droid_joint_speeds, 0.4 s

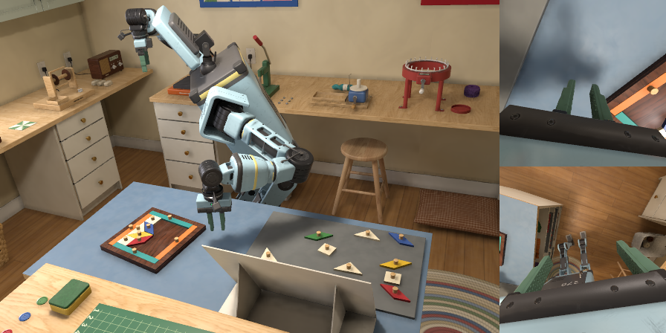R joints 156 38 -81 98 -52 115 -109, 390 -185 447, 0 0 -100, 0 -100 0, 110. L joints -38 40 73 130 -105 101 74, 152 563 69, 1 0 -100, 99 -14 1, 26. Torso joints 401. Base. Camera 110 1813 971, -6 -87 -48, -99 11 -8

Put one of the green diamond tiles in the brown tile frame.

[0.00, 0.00, 0.00, 0.00, 0.00, 0.00, 0.00, 0.00, -0.24, -0.64, 0.32, -0.04, 0.03, -0.07, -0.62, 0.76, 0.000, 0.000, 0.000, 0.000]
